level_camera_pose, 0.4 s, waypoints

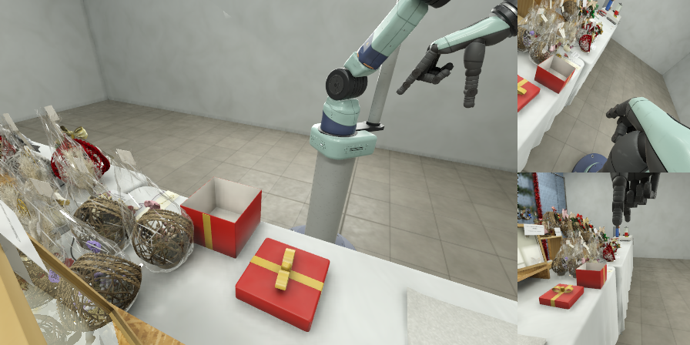R 342 106 506, -10 99 -3, -88 -8 46, 71, tips 15 -12 123, 16 105 124, 6 43 79, -10 40 69, -22 39 66. Camera 426, 1 50 87, 100 -3 0
R586526376490599497412492546071t500500500i500500500m500500500r500500500l500500500

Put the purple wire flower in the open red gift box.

R582528377490599496412493546055t500512501i499489501m500500495r500500498l501500494
